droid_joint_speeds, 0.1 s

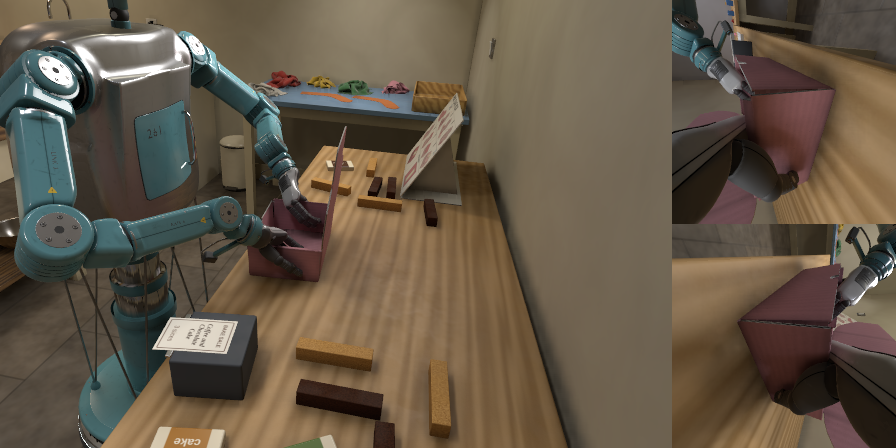R joints 44 44 -70 112 22 -38 -26, 488 -111 25, 70 -9 -71, 6 100 -7, 4, tips 11 45 123, 21 63 123, 4 65 123. L joints 40 47 -70 121 9 -46 -14, 463 124 39, 71 17 -69, -17 98 6, 17, tips 16 -36 122, 20 -70 124, 4 -66 125. Torso joints 322. Base. Camera 729 -913 576, -17 87 -46, 97 22 5

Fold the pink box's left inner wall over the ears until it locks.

[0.00, 0.00, 0.00, 0.00, 0.00, 0.00, 0.00, 1.00, 0.000, 0.000, 0.000, 0.000, 0.000, 0.000, 0.000, 0.000, 0.000, 0.00, 0.00, 0.00, 0.00, 0.00, 0.00, 0.00, 0.98, 0.000, 0.000, 0.000, 0.000, 0.000, 0.000, 0.006, 0.011, 0.002, 0.000, 0.000, 0.000, 0.00]
